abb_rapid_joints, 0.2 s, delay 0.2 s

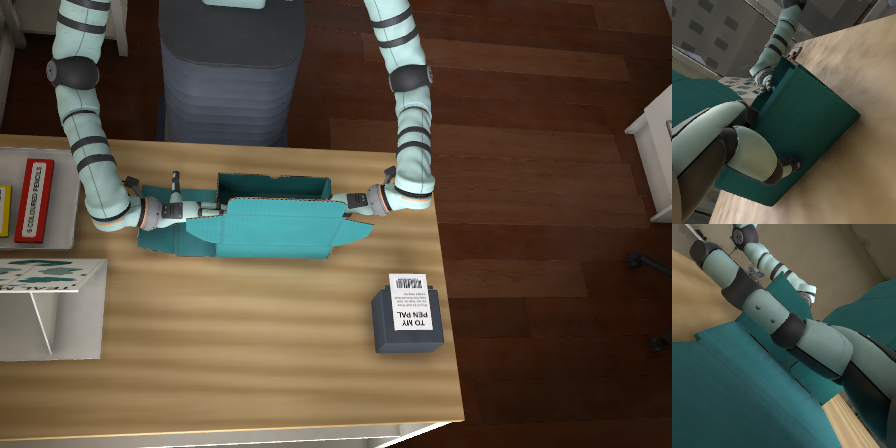R joints 40 21 -21 66 125 -83 -62, 513 -52 -4, 0 56 -83, 1 83 56, 81, tips 103 9 31, 14 120 81, -3 134 78. L joints 34 33 -8 80 119 -96 -52, 518 192 28, 14 -34 -93, 1 94 -34, 5, tips 11 -30 103, 16 -46 103, 4 -47 103. Torso joints 207. Base. Camera 1066 -64 1221, -40 21 -89, 7 98 19
T_ROB_R: MoveAbsJ [39.7,21.4,-20.5,65.7,124.5,-83.0,-61.8], vmax, fine, tool0;
T_ROB_R: g_MoveTo 80.6;
T_ROB_R: Set_thumb [103.4,9.4,31.2];
T_ROB_R: Set_index [13.7,119.5,81.0];
T_ROB_R: Set_middle [-3.1,134.2,77.7];
T_ROB_L: MoveAbsJ [33.5,32.9,-7.8,80.0,118.5,-96.4,-51.9], vmax, fine, tool0;
T_ROB_L: g_MoveTo 4.6;
T_ROB_L: Set_thumb [11.1,-29.6,103.3];
T_ROB_L: Set_index [15.8,-46.1,103.4];
T_ROB_L: Set_middle [4.0,-47.5,103.1];
Set_torso [207.2];
Set_base [0.0,0.0,0.0];

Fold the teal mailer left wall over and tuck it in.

T_ROB_R: MoveAbsJ [39.7,21.3,-20.7,65.3,124.2,-82.9,-61.9], vmax, fine, tool0;
T_ROB_R: Set_thumb [103.5,9.4,31.1];
T_ROB_R: Set_index [32.5,113.8,87.5];
T_ROB_R: Set_middle [14.6,117.3,95.7];
T_ROB_L: MoveAbsJ [33.8,32.9,-7.9,79.6,119.2,-96.8,-52.1], vmax, fine, tool0;
T_ROB_L: g_MoveTo 0.0;
T_ROB_L: Set_thumb [16.3,-59.2,88.2];
T_ROB_L: Set_index [16.7,-29.7,95.6];
T_ROB_L: Set_middle [3.8,-42.1,100.0];
